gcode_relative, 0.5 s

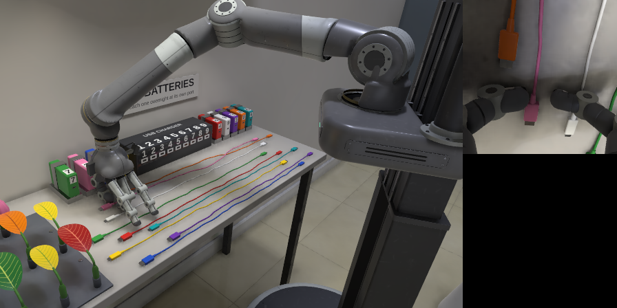R 674 109 5, -6 3 -100, -92 39 7, 22, tips 0 -24 158, 30 125 156, 0 21 160, -30 125 156. Base. Camera 223 848 608, 16 -88 -46, -97 -22 8

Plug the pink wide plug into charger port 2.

G91 G1 X0.0 Y0.0 Z0.0 A0.0 B0.0 C0.0 S5.0
M100 (thumb) 0.0 7.9 -0.3
M100 (middle) 0.0 -9.6 -0.3
